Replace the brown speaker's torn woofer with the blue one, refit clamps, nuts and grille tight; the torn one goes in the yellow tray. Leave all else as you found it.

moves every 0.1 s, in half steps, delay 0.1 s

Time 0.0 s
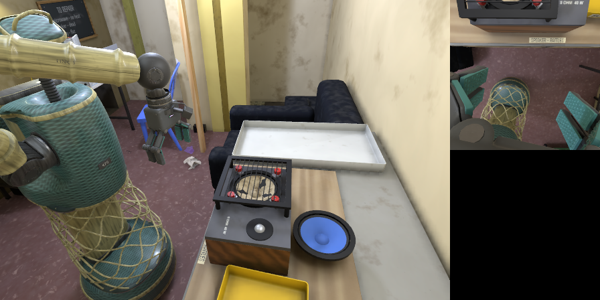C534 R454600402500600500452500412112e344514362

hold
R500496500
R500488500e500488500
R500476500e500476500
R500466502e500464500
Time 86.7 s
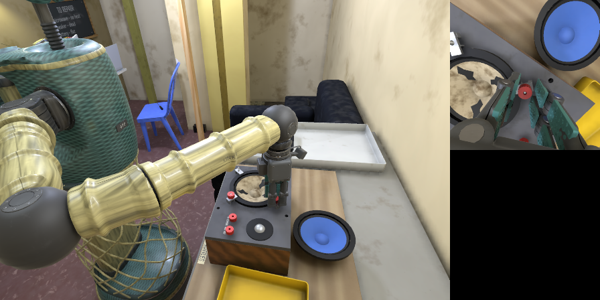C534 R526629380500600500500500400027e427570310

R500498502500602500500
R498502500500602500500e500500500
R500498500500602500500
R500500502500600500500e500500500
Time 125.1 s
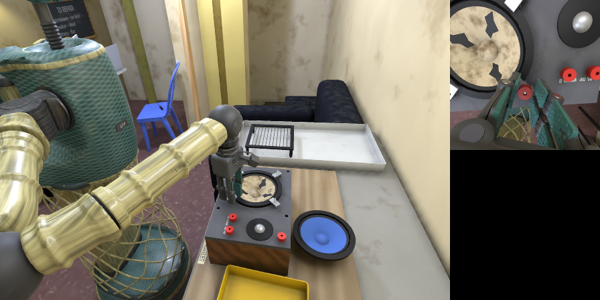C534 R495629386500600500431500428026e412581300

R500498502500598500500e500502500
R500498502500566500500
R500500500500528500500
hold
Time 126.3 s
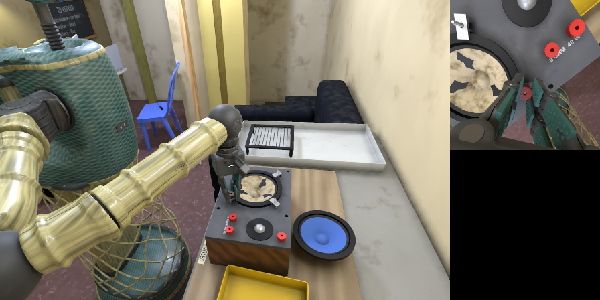C534 R495629386500600500408500460016e412581300

R500500502500404500500e500502500
R500500500500400500500e502500502
R500500500500398500500e502500502
R500500502500398500500
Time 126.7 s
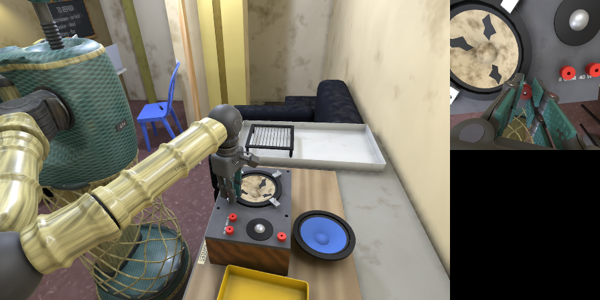C534 R495629386500600500450500413015e412582300

R500500502500400500500e500500500
R500500500502398502500
R500500500502398502500e500500500
R500500500500398500500e502504502
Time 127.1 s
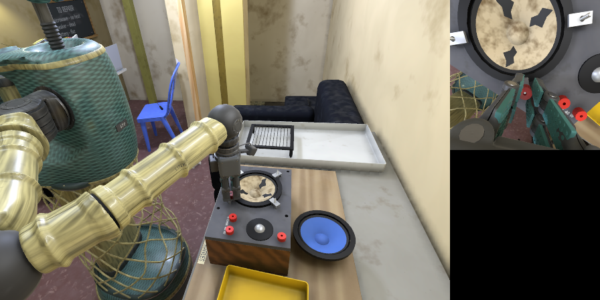C534 R495629386500600500524500403015e412581300

R500500502500400500500
R500500502502400502500e498500498
R500500502502398502500e500504500
R500500500502400502500e500502500
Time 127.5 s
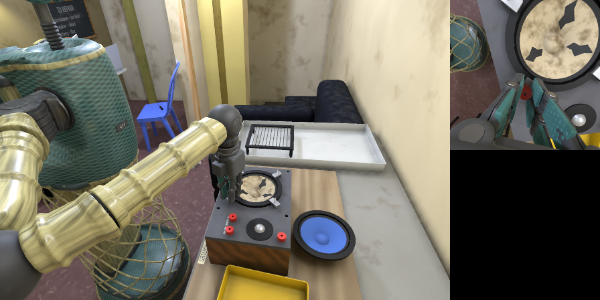C534 R495629386500600500588500453015e412581300

R500500502500400502500e498500498
R500500502500398502500e498500498
R500500502500400502500e502498500
R500500502500398502500e502500500
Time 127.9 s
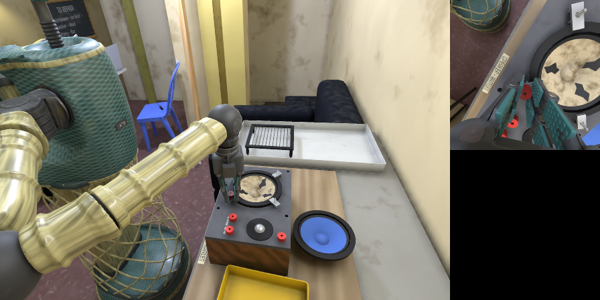C534 R495629386500600500596500526015e412581300

R500500502500398502500e498502498
R500500502500398502500e498498498
R500500502500400502500e504498502
R500500502500400502500e504500502
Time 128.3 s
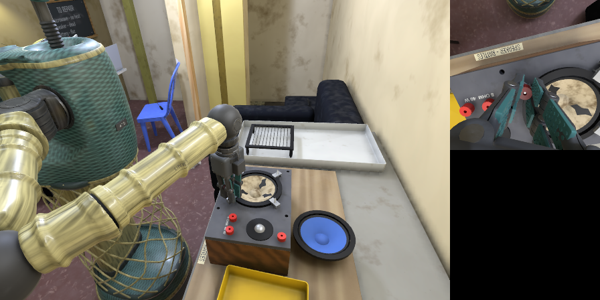C534 R495629386500600500560500580015e411581300

R500500502500398502500e504500502
R500500502500400502500
R500500502500400502500e498500498
R500500502500398502500e498504498
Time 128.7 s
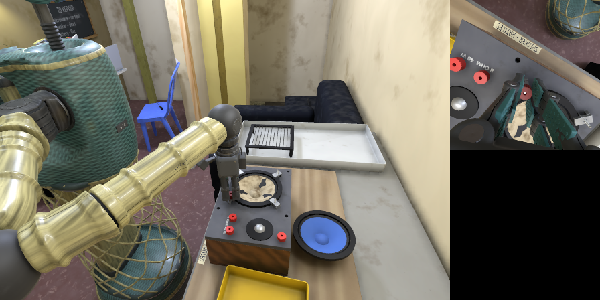C534 R495629386500600500489500599015e412580300

R500500502500416502500
R500500502500458502500
R500500502500488502500
hold
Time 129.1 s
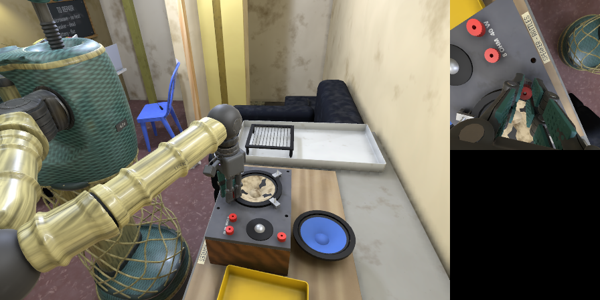C534 R495629386500600500445500583015e412580300

hold
R500500502500516502511e498506498
R500500502500536502500
R500500500500564500500e500502500
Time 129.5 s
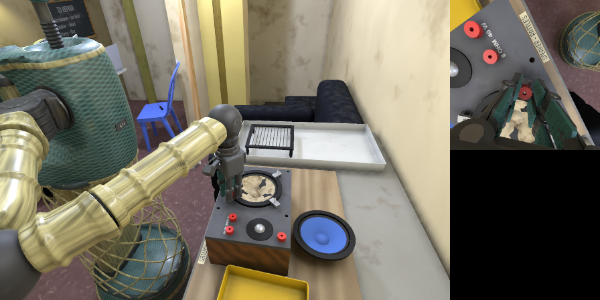C534 R495629387500600500452500588027e412580300

R500498500500588500500e500504500
R500498500500600500500
R500498500500602500500e502500502
R500500502500600500500
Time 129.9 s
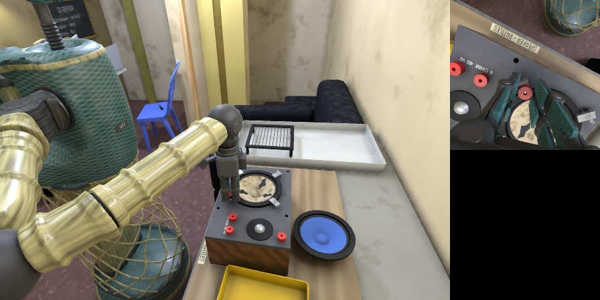C534 R495629386500600500515500599027e412580300

R500500502498600500500e498504498
R500500500498600500500
R500500502500602500500e500502500
R500498502500602500500e500504500
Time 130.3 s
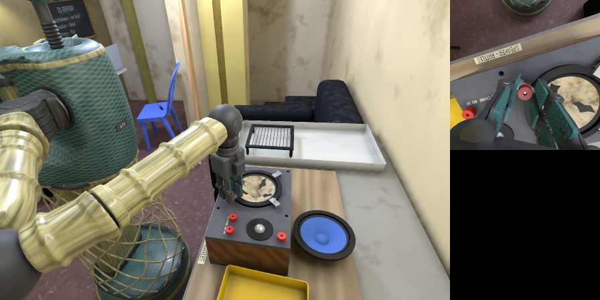C534 R495629386500600500578500562027e412580300

R500500502500600500500e500504500
R500500500498600500500e498500498
R500500500498602500500e500504500
R500498502500602500500
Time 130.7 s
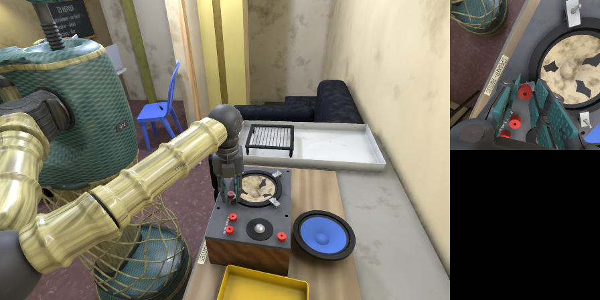C534 R495629386500600500600500492027e412581300

R500500502500600500500e500498500
R500500500498600500500e498502498
R500500500498600500500e500506500
R500500502500602500500
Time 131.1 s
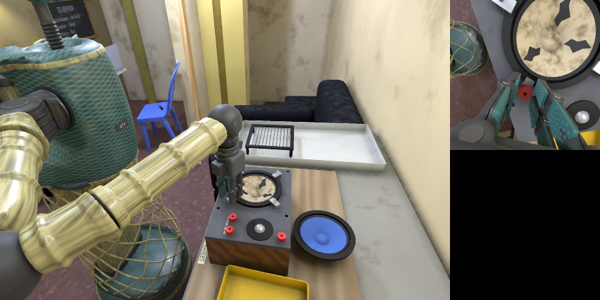C534 R495629386500600500567500426027e412581300

R500500502500602500500e498500498
R500498500500600500500e500502500
R500498500500600500500e500500500
R500498500500600500500e502498502
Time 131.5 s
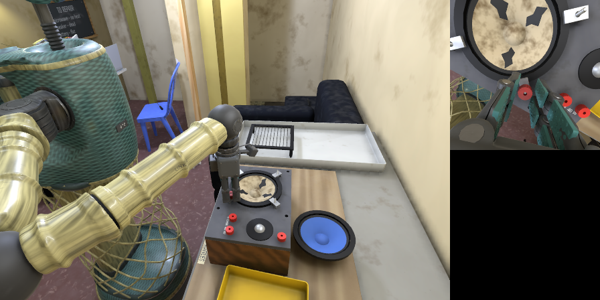C534 R495629386500600500498500400027e412581300

R500500502498600500500e500506500
R500500502498602500500
R500502502500598500500e500502500
R500500502500568500500
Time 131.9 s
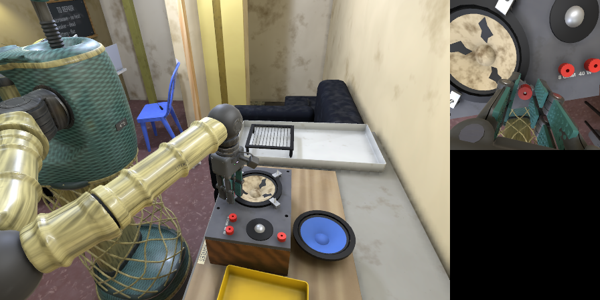C534 R495629386500600500430500429027e412581300

hold
R500498500500504500500
hold
R500500500500500500473
